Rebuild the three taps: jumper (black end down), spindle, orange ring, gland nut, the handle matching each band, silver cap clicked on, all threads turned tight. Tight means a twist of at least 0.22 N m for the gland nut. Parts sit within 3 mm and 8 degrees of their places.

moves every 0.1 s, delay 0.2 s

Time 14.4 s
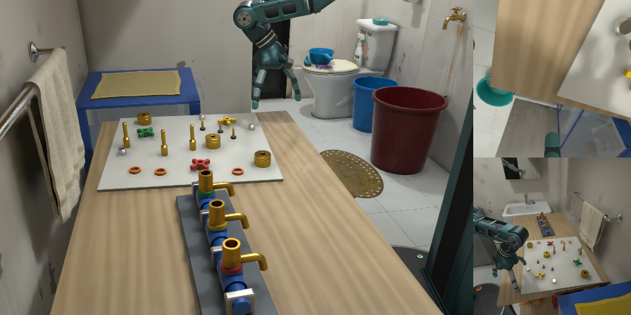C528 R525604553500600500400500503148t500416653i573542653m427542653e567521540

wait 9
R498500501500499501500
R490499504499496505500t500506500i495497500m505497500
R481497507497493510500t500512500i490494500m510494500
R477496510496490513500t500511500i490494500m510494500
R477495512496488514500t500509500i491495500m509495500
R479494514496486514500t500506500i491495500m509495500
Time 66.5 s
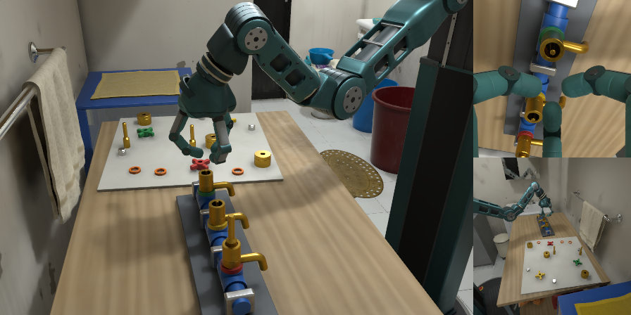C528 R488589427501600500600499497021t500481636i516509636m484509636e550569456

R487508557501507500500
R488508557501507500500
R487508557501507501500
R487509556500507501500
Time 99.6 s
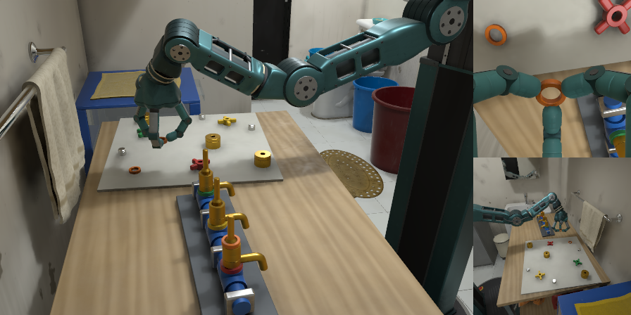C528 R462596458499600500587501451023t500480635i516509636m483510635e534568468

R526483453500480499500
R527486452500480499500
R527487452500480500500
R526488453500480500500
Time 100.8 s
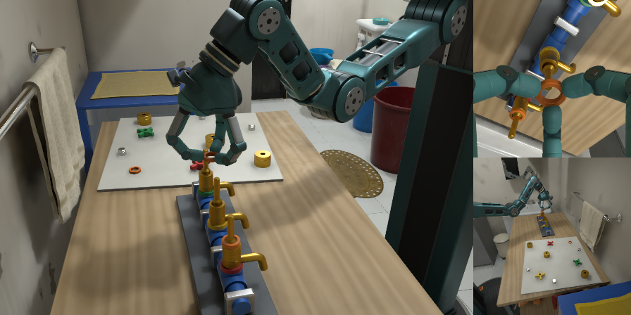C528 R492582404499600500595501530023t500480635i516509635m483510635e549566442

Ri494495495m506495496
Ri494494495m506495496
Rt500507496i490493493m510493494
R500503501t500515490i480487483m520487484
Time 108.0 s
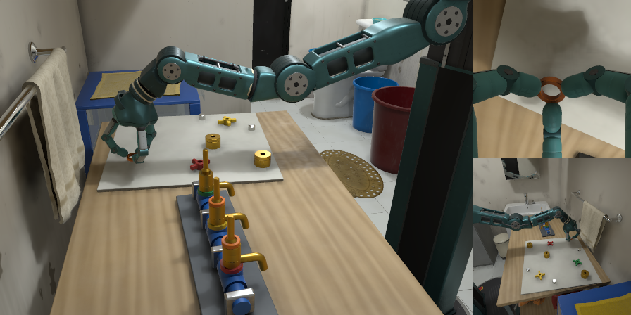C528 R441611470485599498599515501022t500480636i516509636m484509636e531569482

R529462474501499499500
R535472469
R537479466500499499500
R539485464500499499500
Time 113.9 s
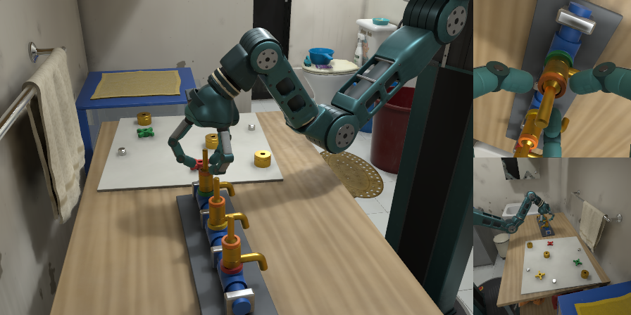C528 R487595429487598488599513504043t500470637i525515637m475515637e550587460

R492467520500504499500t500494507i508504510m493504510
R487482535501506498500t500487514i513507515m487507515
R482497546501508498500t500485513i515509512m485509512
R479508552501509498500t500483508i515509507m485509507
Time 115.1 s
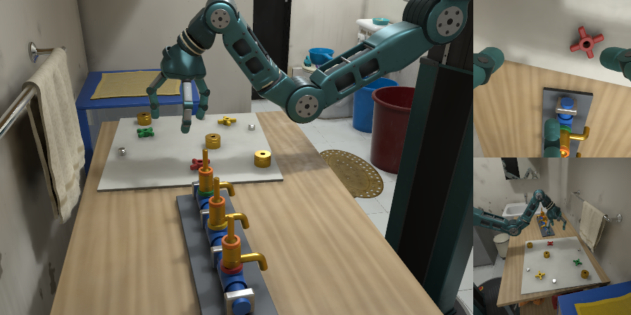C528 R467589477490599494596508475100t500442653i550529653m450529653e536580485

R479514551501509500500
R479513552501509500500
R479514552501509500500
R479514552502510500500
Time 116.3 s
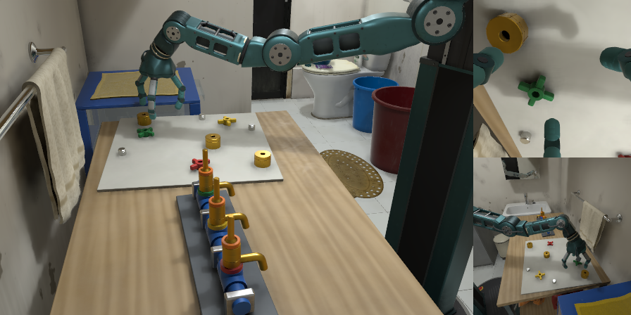C528 R445605534492600501582507443100t500442653i550529653m450529653e528559511

hold
R500511499
R500520499500499500500
R500523499
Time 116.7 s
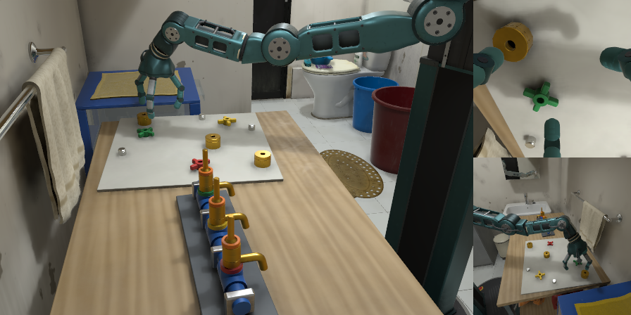C528 R444605536491600502581508442100t500442653i550529653m450529653e528557512

R500517499
R507510498
R515504495
R522503494500500499500
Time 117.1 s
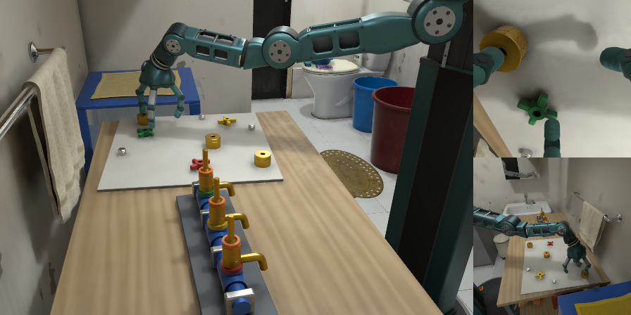C528 R444613535491600502582508443100t500442653i550529653m450529653e528559512

R524503493t500502500
R525502493t500503500
R525502493
R524500494t500501500
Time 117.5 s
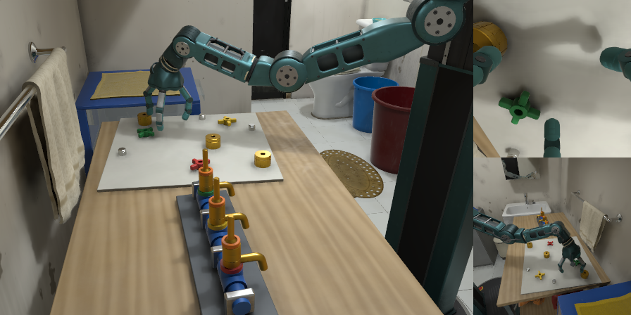C528 R451613533490599503582510443101t500440653i550529653m450529653e533574510

R523500494
R521500494
R518498495
R511491497
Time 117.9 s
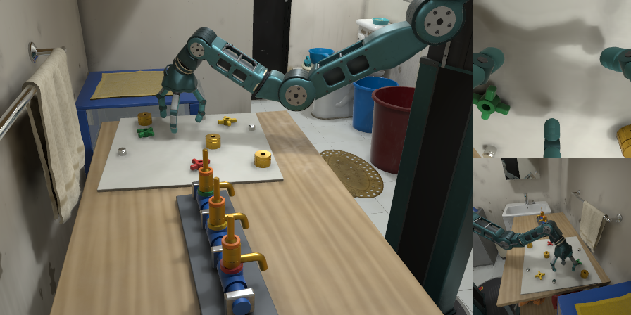C528 R462614530491600502582509443099t500442653i550529653m450529653e541587508

R505483499
R501478500
R500480501
R500487500
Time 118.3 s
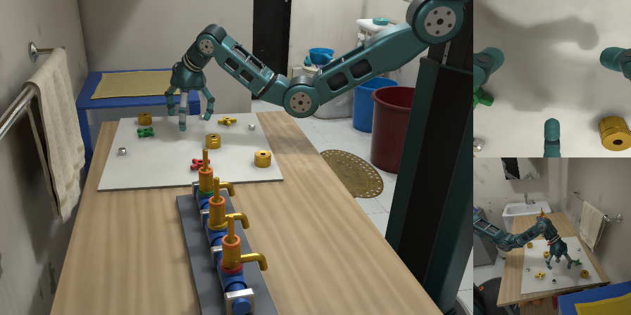C528 R466610529491600502582508443099t500442653i550529653m450529653e541588508

R500495500
hold
hold
R494503505500499499500t500505500i495497500m505497500
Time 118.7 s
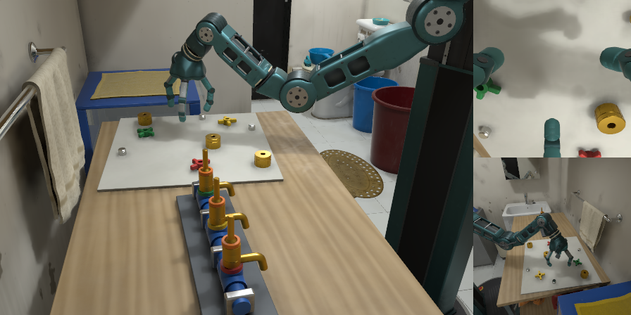C528 R466605529492600502582508443099t500442653i550529653m450529653e539585508

R486507509500497497500t500510500i491495500m510494500
R478511515499495496500t500510500i490494500m510494500
R473513518499494495500t500510498i490494496m510494496
R476511516499495496500t500511492i490494491m510494490
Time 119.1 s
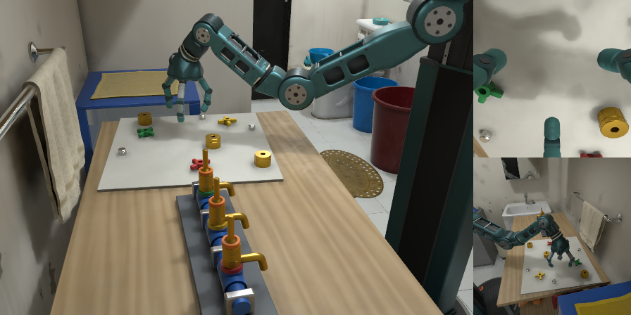C528 R462607532495600502584506445086t500449653i545526653m456525653e536580511

R483508512499496498500t500511489i490494487m510494487
R491504506t500511486i495497493m504498493
R497501502500499500500t500504494i496498494m504498494
Rt500501498i497498496m502499496
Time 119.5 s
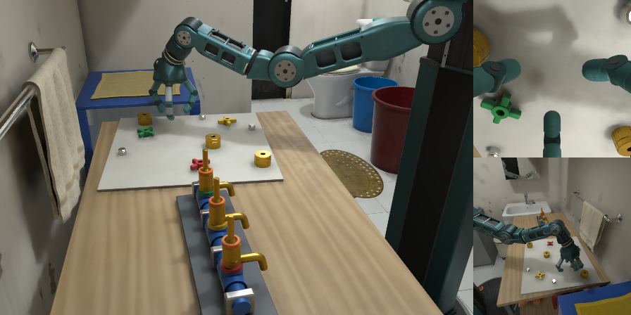C528 R454611538500600500587500451056t500463644i531518642m469518642e532568514

Rt500500501i498499496
Rt500501499
Rt500502499i501500500
R494496500501499502500t500501501i501501503m499500503
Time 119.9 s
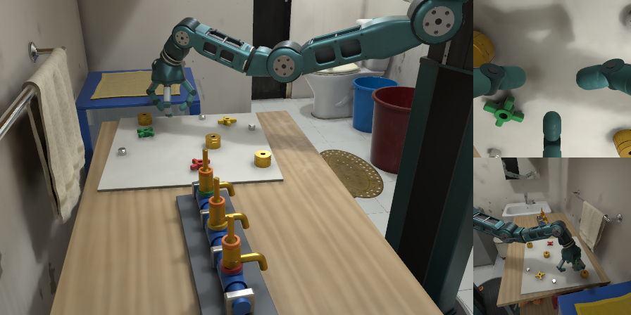C528 R453611538500600500587500451050t500466639i528516637m472516637e532568514

R483490501501497504500t500496508i505503509m495503509
R476486501501496506500t500490512i510506513m490506513
R475485502502495506500t500489511i510506512m490506512
R482489501502496505500
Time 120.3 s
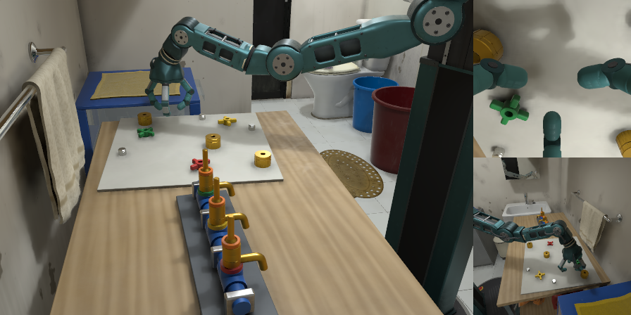C528 R450610538498600501588503453053t500466641i530517641m470517641e531565514

R491494500
hold
hold
Rt500499500
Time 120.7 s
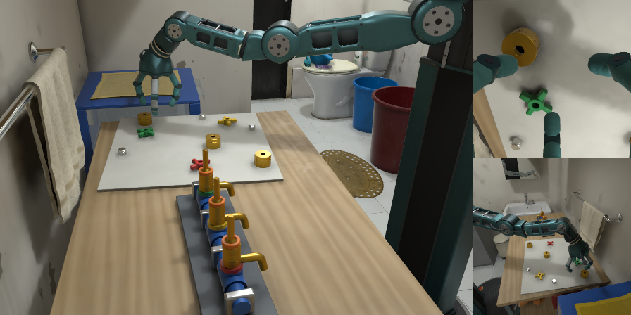C528 R443605539491600503590509458076t500455652i540523652m460523652e528555515

hold
Rt500499500
hold
R500503500
R500512500
R500520500
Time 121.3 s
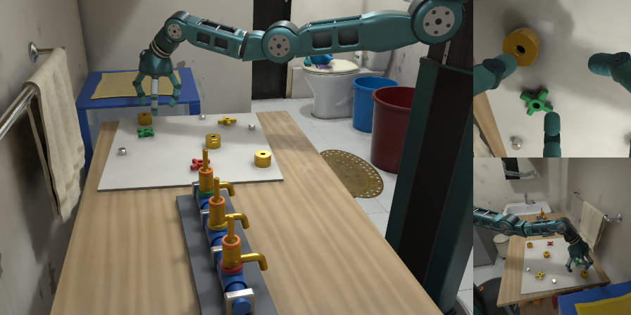C528 R443605539491600502590509458076t500454652i540523653m460523652e528556515

R500521500500500499500
R501514500
R507506498
R514504496
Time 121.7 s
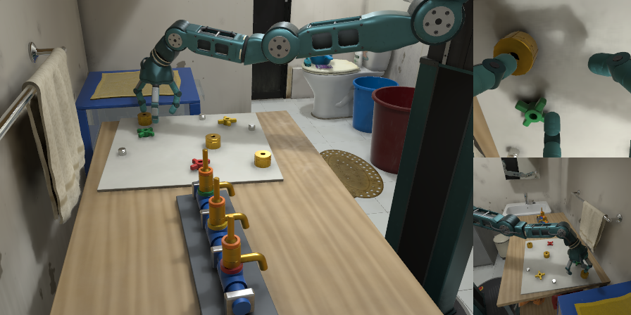C528 R443612539492600502590508458076t500454652i540523653m460523652e528555515

R519503495
R522502494
R524502493499500499500
R525502493
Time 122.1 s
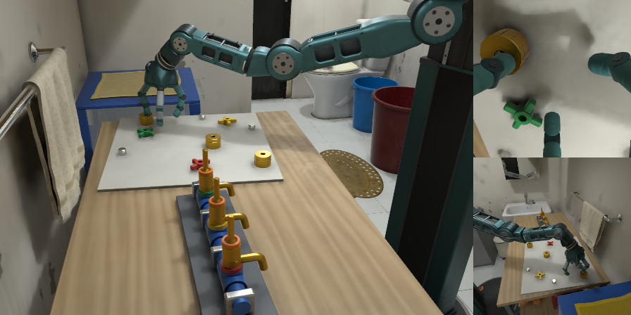C528 R447613538491600503590509458078t500452652i540523653m460523652e532568514

R525501493t500503500
R524502494
R523502494
R521501494t500503500
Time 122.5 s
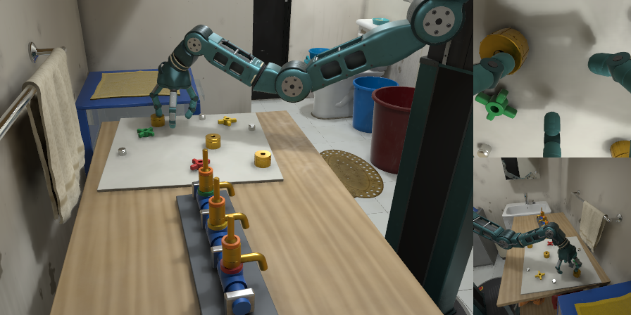C528 R457613535491600502590510458078t500452652i540523653m460523652e539583512

R515494496
R507486498t500504500
R501479500t500502500
R500479500t500499500
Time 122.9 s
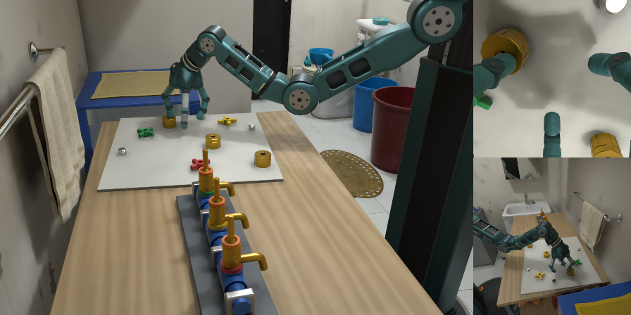C528 R464612533491600502590509458076t500455652i540523653m460523652e541587511

R500485500
Rt500498500
hold
hold
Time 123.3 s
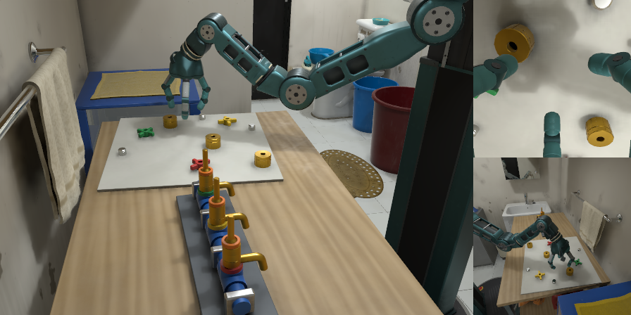C528 R464605533492600502590508458076t500455652i540523653m460523652e539584512

R490506505499502498500t500505496i496498497m504498497
R479512510499504495500t500509491i491495490m509495490
R473516512499505494500t500512486i490494486m510494486
R475515511499504495500t500510492i496498499m503498499
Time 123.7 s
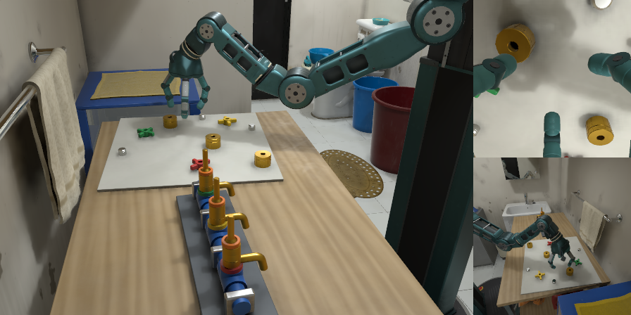C528 R462606534494600501590506456071t500457650i538522651m462522651e537579513

R485509507499503498500t500509498i490494497m510494497
Rt500498501i498499494m503499494
R499500500t500497499i499500494m501499494
Rt500497497i502501495m498501495
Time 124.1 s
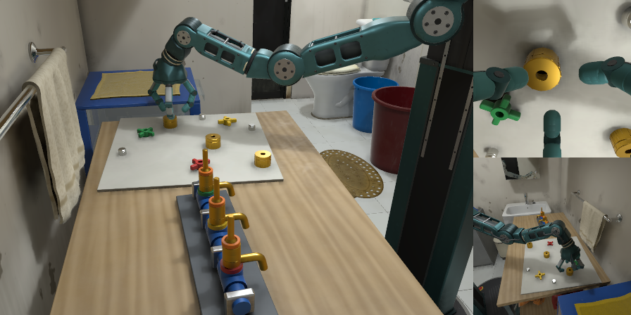C528 R454611538500600500587499452051t500469641i530517645m470518645e532569514

Rt500501495
R499501500t500506499i492495495m508495495
R496505502t500500499i500500499m500500499
R493509504t500499499
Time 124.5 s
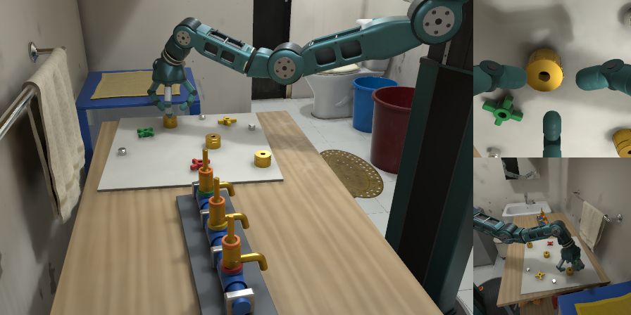C528 R454611538500600500587500451048t500467638i528516637m472516637e532569514

R494516503500500499500
R497519501t500501499i498499501m502499501
R499519500t500505500i496498501
R500513500m504498500
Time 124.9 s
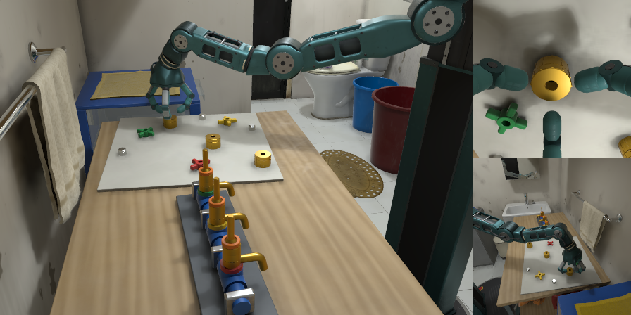C528 R452615539500600500587500451047t500468636i527516636m473515636e531565515

R500507500i496497500m504498500
Rt500504500i500500499m504498500
Rt500504500m499500500
Rt500502499i495497498m504498498
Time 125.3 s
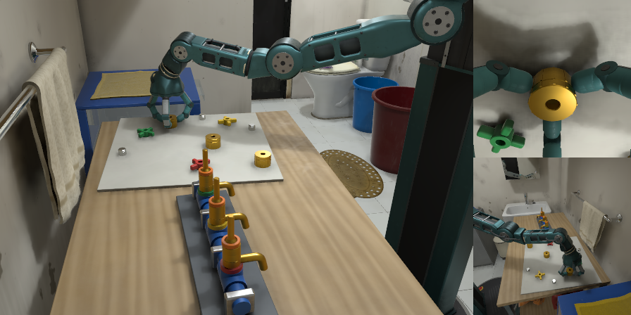C528 R452621539501600500587499451038t500472636i524514637m476514636e531566515

Rt500507496i486492493m512493493
Rt500509494i483490490m516491490
R500498500
R500492500
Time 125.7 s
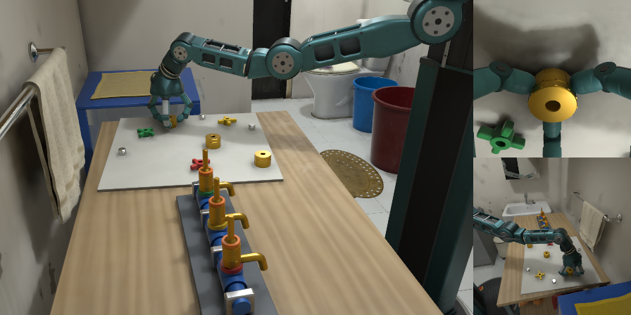C528 R452621539501600500587499451034t500475636i522513636m478513636e531566515

R500484499
R502472495500499500500t500510494i484491490m515491490
R504462487500497500500i483491490m517491489
R508460473500495500500t500512493i481489488m519490487
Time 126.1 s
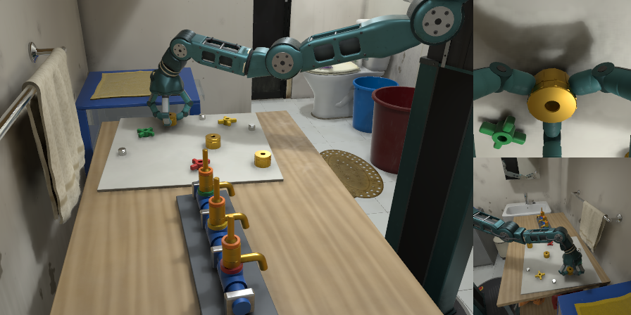C528 R452618539501600500587500451034t500475636i522513636m478513636e531566515

R512465459500493500500t500513491i480489485m520489485
R515474450500491500500i480489485m520489485
R516481446500490499500
R517486444500490499500
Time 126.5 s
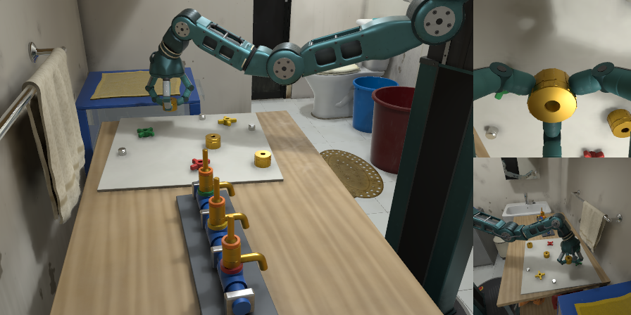C528 R455602526499600500591501458034t500475636i522513636m478513636e532571508

R517487443500490499500
R517488443500490499500
R517488444500490499500
R517489444500490500500
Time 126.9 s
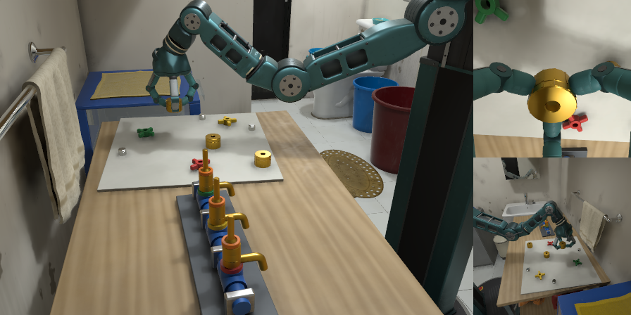C528 R462596504500600501596500472034t500475635i522513636m478513636e533576496

R516488444499490500500
R516488443499490499500
R517488444500490499500
R517488444500489500500
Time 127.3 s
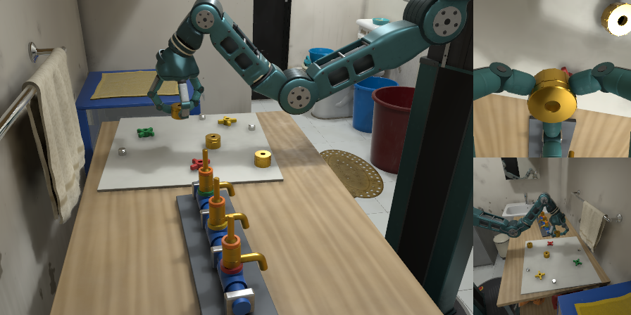C528 R468592483499600501599501484034t500475635i522513636m478513636e535578486

R516487444500490500500
R516487444499490500500
R517488444499490499500
R517489444500490499500
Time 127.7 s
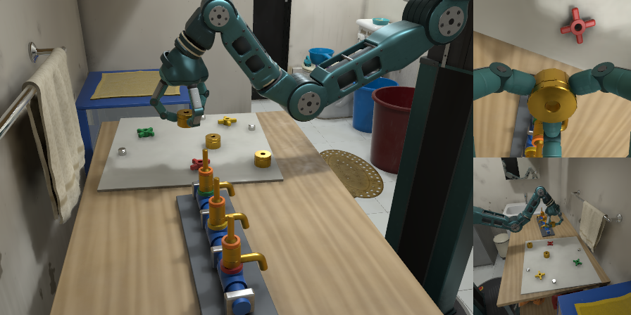C528 R475586457500600501600500500034t500475635i522513636m478513636e537575470

R517488444500490500500
R517488445500490500500
R516487445499490500500
R516488445499490500500
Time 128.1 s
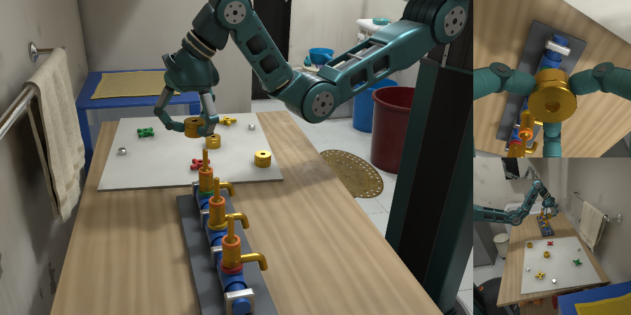C528 R482582437500600501599500513034t500475635i522513636m478513636e540572460

R516488444499490500500
R517488444500490500500
R517488444500490500500
R517490444499490501500t500513492i479489486m521489485
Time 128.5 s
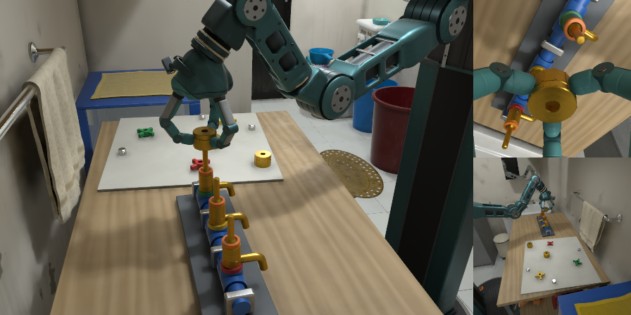C528 R488577414500600500596499527034t500475635i522513636m478513636e544564447

R516494445499490501500
R516502446499490500500
R515510451499491500500
R510518465499494500500
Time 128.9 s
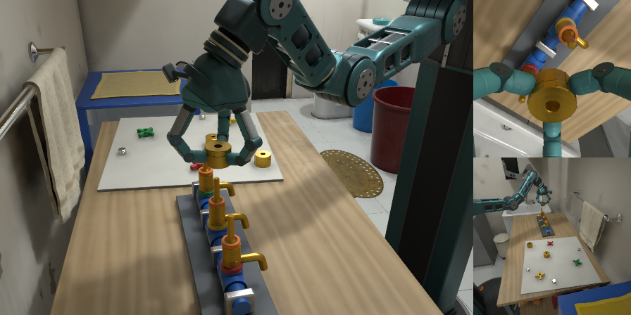C528 R495574391500600501591500541034t500475636i522513636m478513636e550553436

R505521482499497501500
R501516494
Ri479489486m521489485
R499500500500500500500i479489486m521489485
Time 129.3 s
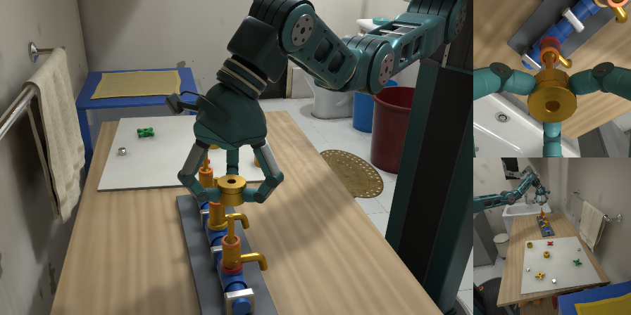C528 R500581376500600500587500549034t500475636i522513636m478513636e555549431

Ri479490486m521489485
Ri479490486m521489485
Ri479490486m521489485
R500502501i479490486m521489485
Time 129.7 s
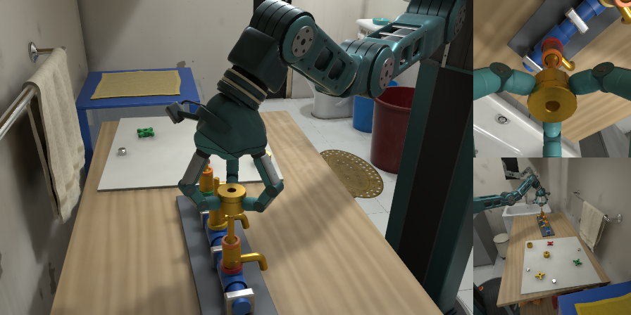C528 R500582375500600500587500549034t500475636i522513636m478513636e555548431

R499505501501500500500i479490486m521489485
R499508501i479490486m521489485
R500508500i479490486m521489485
R500511501i479490486m521489485
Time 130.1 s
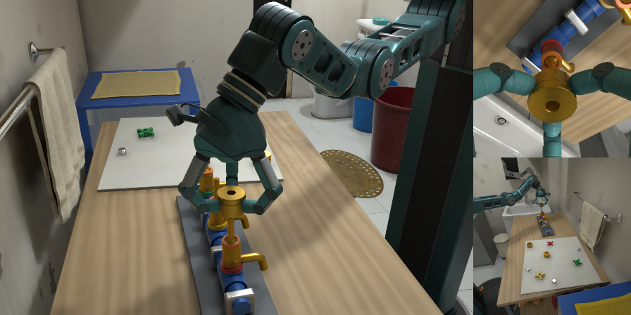C528 R499583376500600501587499549034t500475636i522513636m478513636e555549431

R500512501i479490486m521490485
R500515501i479490486m521490485
R500516500i479490486m521490485
R500518500i479490486m521490485
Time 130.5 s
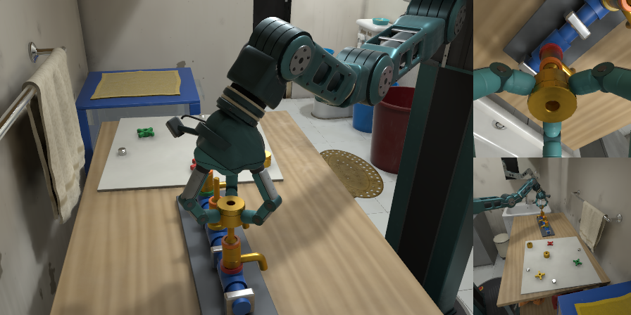C528 R499589376500600501587499549034t500475636i522513636m478513636e555553431

R500519500i479490486m521490485
R500519500i479490486m521490485
R500517500500501500500i479490486m521490485
R500510500500510500500i479490486m521490485
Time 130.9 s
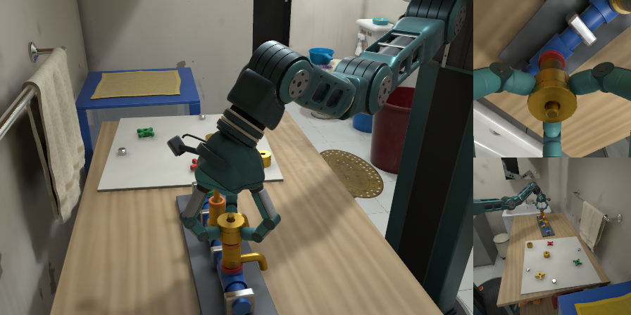C528 R499596376500600501587499549034t500475636i522513636m478513636e555556432

R501506500500520500500i479490486m521490485
R501506499501526500500i479490486m521490485
R500506499501526500500i479490486m521490485
R500505500501517500500i479490486m521490486
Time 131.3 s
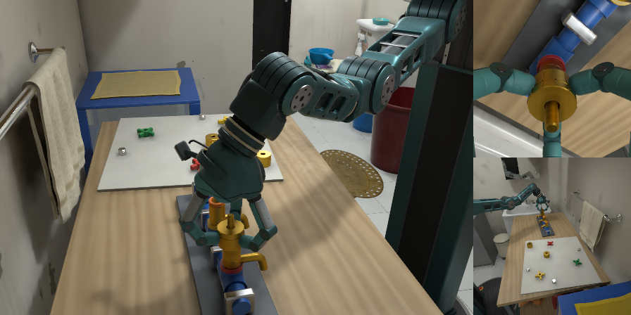C528 R499598376500600501594500533034t500475636i522513636m478513635e556556431

Ri479490486m521490485
Ri479490487m521490485
Ri479490487m521490485
Rt500510494i484492490m517492489
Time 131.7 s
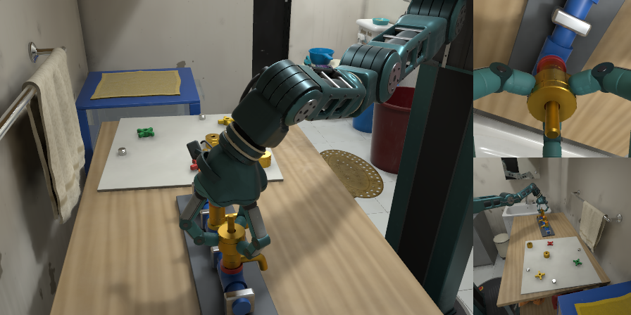C528 R500599376500600502599500514034t500475636i522512636m478513636e557550429

Rt500504498i494497497m506497497
Rt500499500i500500501m500500501
Rt500498500i501501500m499501500
Rt500498500i502501500m499501500
R500500500t500498499i502501499m498501499
R500500500500498500500t500495500i505503500m496503500
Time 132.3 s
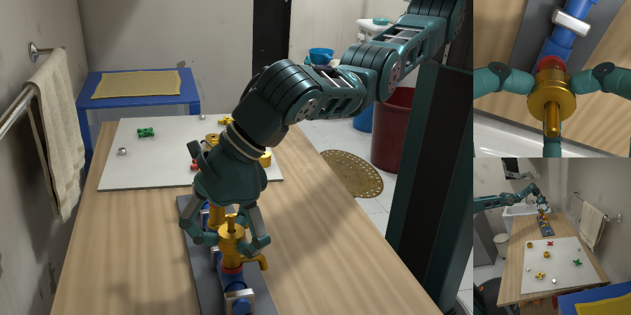C528 R500599376500600502599500514038t500473636i523513636m476514636e557550429

R500500500500484500500t500492506i510506508m489506509
R500500500499468499500t500486516i513508516m489506515
R499499500499465499500t500486515i513507514m488507514
R499496500499478500500m493504508
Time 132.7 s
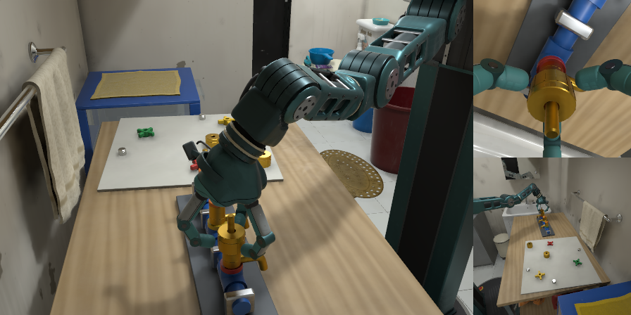C528 R500599376500600502594499535059t500464643i533519644m467519644e557556431

R500494500t500496503i503502503
R501493500
R500492499t500499500
R500493500499500500500
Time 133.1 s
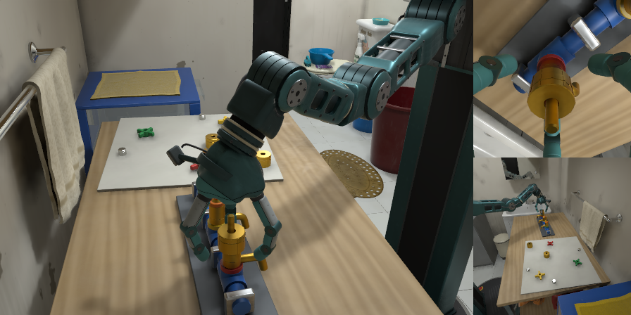C528 R499598376500600501585500553076t500454652i540523652m460523652e556559433

R500493500
R500493501
R501493501
R506496506
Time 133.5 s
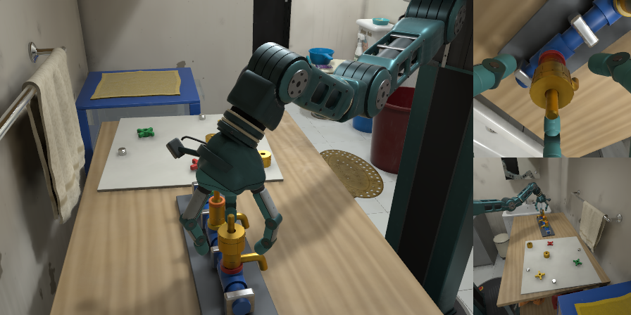C528 R499594376500600500585500553077t500454652i540523653m459523652e555558432

R510499511
R511501514
R510501515
R507501515
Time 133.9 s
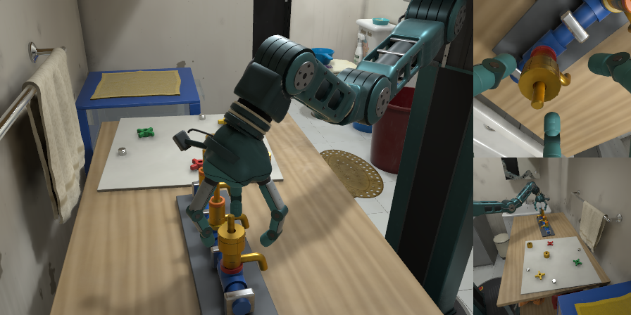C528 R503593379500600500585500552077t500454652i540523653m459523652e557564434

R505501514
R506500513t500505500
R510500512t500506500
R513500509t500507500
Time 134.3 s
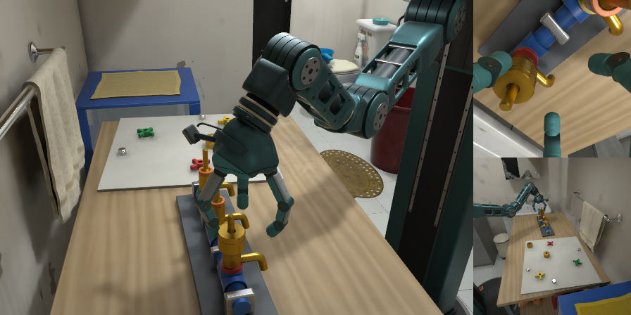C528 R505594385499600500585501552080t500449653i540523653m459523652e557571436

R516500505
R517500500t500506499
R517500496
R515500491
